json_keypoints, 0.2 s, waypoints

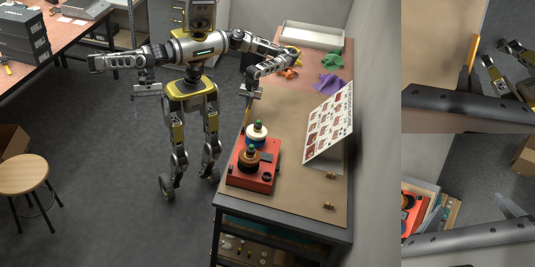R 441 -399 351, 55 -15 -82, -26 -97 0, 110. L 313 174 118, 1 0 -100, -70 -71 -1, 4. Base. Camera 1479 -720 1232, -65 35 -67, 44 90 3
{"right": {"points": [374.9, -381.1, 449.0, 457.9, -335.8, 350.5, 424.7, -461.5, 350.6]}, "left": {"points": [311.5, 174.5, 238.0, 304.3, 165.9, 118.0, 320.8, 182.7, 118.1]}, "base": [0.0, 0.0, 0.000]}

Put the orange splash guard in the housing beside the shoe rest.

{"right": {"points": [374.8, -381.2, 449.1, 457.9, -335.9, 350.6, 424.7, -461.6, 350.7]}, "left": {"points": [311.7, 174.2, 254.0, 305.6, 167.1, 134.0, 319.6, 181.4, 134.1]}}
